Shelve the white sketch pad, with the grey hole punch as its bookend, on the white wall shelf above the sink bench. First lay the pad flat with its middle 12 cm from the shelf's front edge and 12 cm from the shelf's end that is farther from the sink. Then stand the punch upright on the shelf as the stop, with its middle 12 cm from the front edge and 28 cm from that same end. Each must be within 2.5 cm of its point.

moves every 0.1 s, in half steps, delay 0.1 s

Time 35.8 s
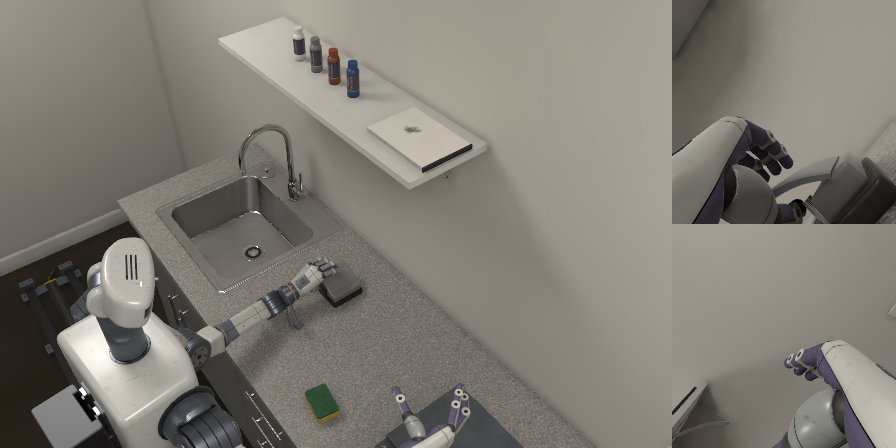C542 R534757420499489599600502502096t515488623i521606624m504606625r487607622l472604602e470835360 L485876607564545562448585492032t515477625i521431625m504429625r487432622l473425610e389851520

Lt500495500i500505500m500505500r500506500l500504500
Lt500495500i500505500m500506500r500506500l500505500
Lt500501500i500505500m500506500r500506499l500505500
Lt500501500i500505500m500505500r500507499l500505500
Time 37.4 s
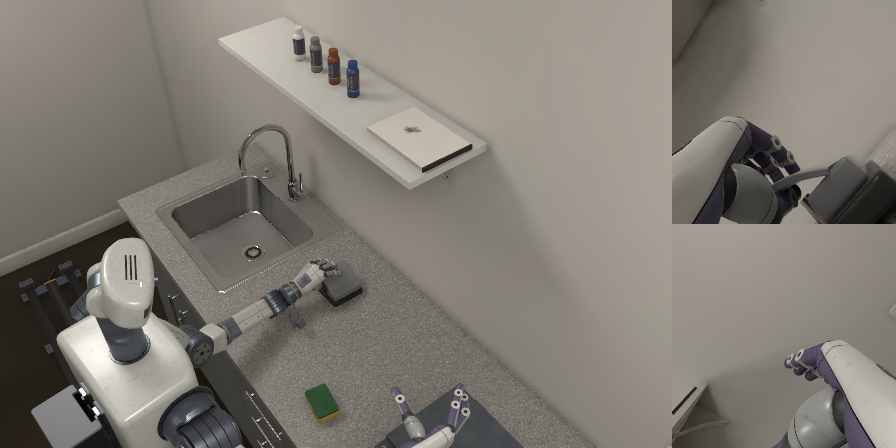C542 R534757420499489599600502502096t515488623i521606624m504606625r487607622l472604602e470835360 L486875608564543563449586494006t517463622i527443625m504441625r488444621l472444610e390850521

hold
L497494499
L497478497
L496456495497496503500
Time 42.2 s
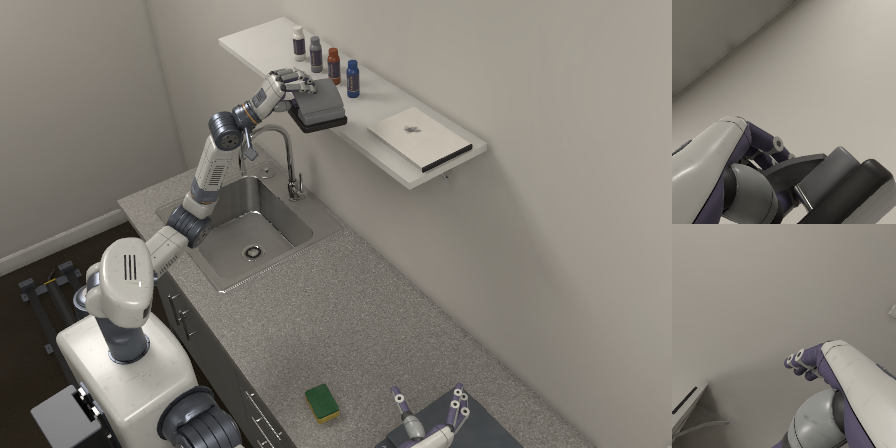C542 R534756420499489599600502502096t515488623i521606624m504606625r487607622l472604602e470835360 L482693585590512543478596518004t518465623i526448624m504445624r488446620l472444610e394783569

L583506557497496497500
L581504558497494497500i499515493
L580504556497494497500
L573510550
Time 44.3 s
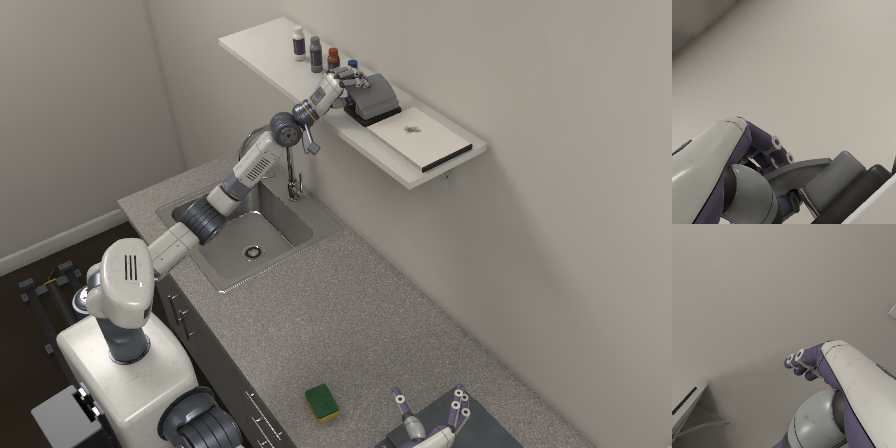C542 R534757420499489599600502502096t515488623i521606624m504606625r487607622l472604602e470835360 L510705605587512547479597513014t516470623i524442624m504440624r488441621l472438610e406776562

L451492474498500501500t499517501i499478501m500480501r500479501
L438488465495500504500i497486500l501487499
L433484458490498511500
L432480456481496517500
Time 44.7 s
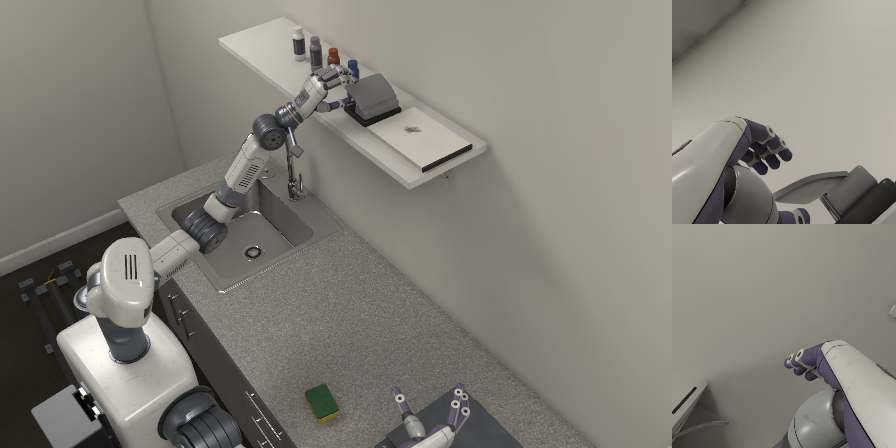C542 R534757420499489599600502502096t515488623i521606624m504606625r487607622l472604602e470835360 L500704600587516547477597510051t515487624i522421625m504420625r488420622l472419609e405783563

L441480463475496522500
L452482467474496525500
L458484471474494525500
L458486471474494525500
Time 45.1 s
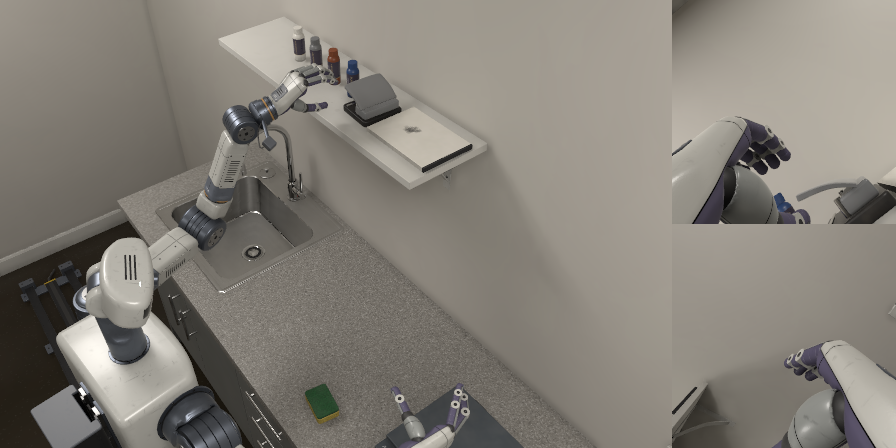C542 R534757420499489599600502502096t515488623i521606624m504606625r487607622l472604602e470835360 L488701592581537545462592493053t515487624i521420625m504420625r488420622l472417609e404780563

L458484471474496525500
L461484472476496524500
L467488475479496521500
L474492481483496516500
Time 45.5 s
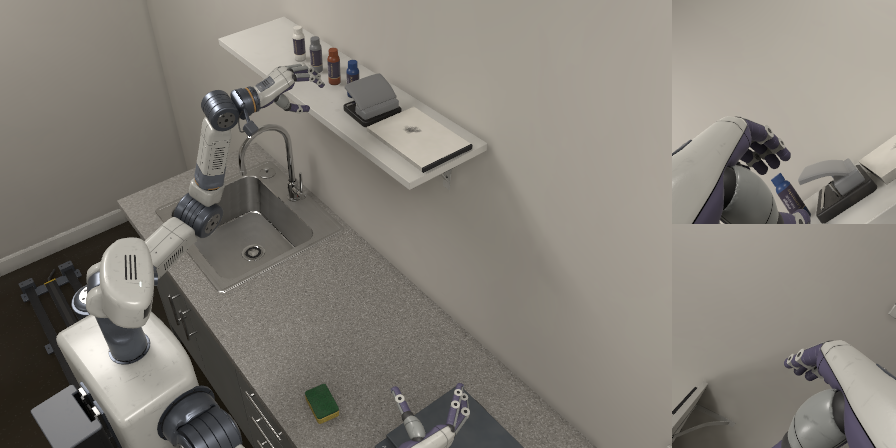C542 R534757420499489599600502502096t515488623i521606624m504606625r487607622l472604602e470835360 L478698585570559539447580473053t515487624i521420625m504420625r488420622l472417609e404766563

L487494491489498509500
L497498497
hold
hold
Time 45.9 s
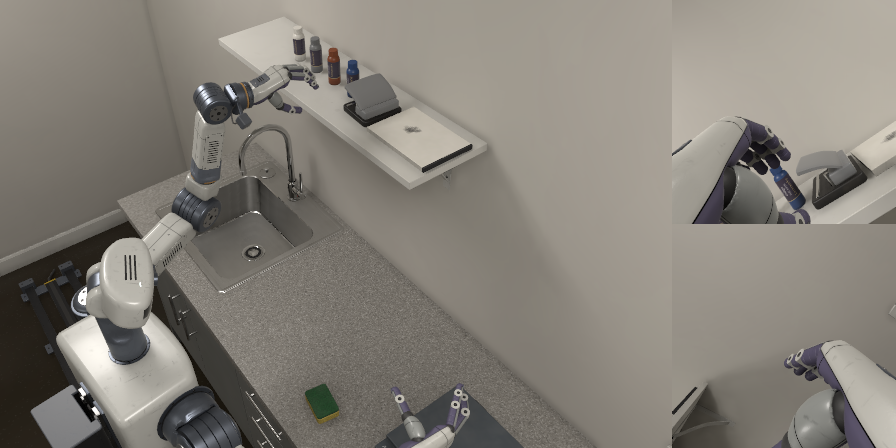C542 R534757420499489599600502502096t515488623i521606624m504606625r487607622l472604602e470835360 L476698583568564536444577469053t515487624i521420625m504420625r488420622l472417609e404763562

hold
hold
hold
hold
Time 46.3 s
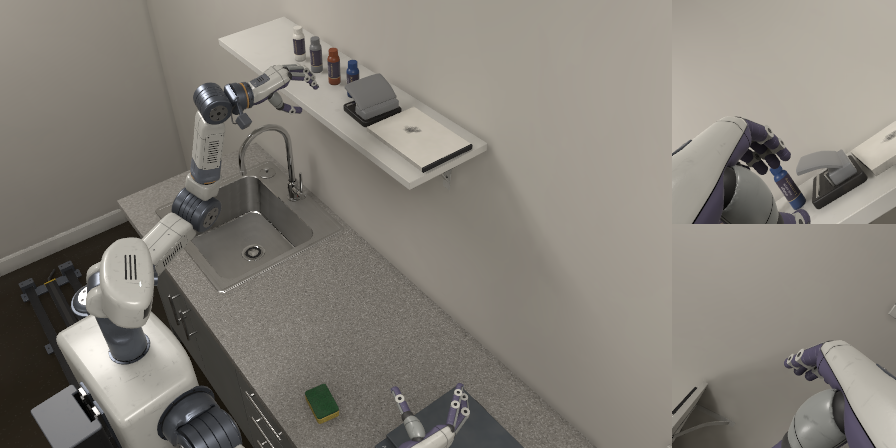C542 R534757420499489599600502502096t515488623i521606624m504606625r487607622l472604602e470835360 L476698583568564536444577469053t515487624i521420625m504420625r488420622l472417609e403763562

hold
hold
hold
hold
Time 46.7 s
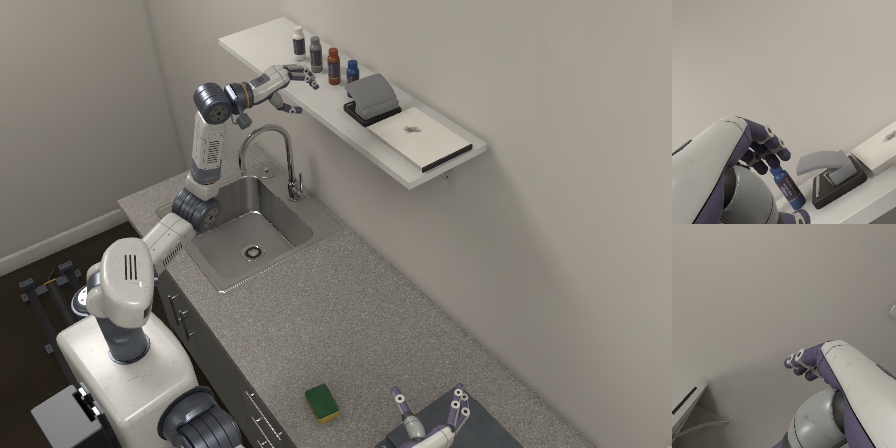C542 R534757420499489599600502502096t515488623i521606624m504606625r487607622l472604602e470835360 L476698583568564536444577469053t515487624i521420625m504420625r488420622l472417609e403763562

done
